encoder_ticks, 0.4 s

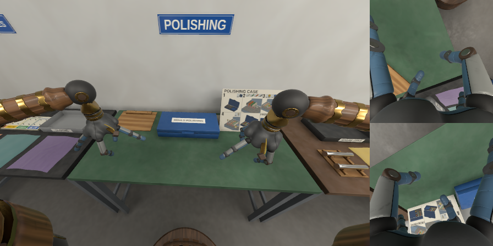R joints 74 99 -79 142 95 -87 50, 477 -282 1030, 17 -1 -99, 93 34 16, 80, tips 0 -50 179, 146 0 157, 0 50 179, -146 0 158. L joints 80 97 -81 132 101 -92 68, 481 368 1020, -1 1 -100, -97 -25 0, 66, tips 0 42 179, 146 0 157, 0 -43 178, -146 0 157. Torso joints 247. Base. Camera 119 4 1499, 75 3 -66, 4 -100 0
2888,3170,1152,3667,3124,1061,2615,80,0,-50,179,146,0,157,0,50,179,-146,0,158,2957,3149,1122,3552,3194,999,2818,66,0,42,179,146,0,157,0,-43,178,-146,0,157,247,0,0,2048

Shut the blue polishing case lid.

done
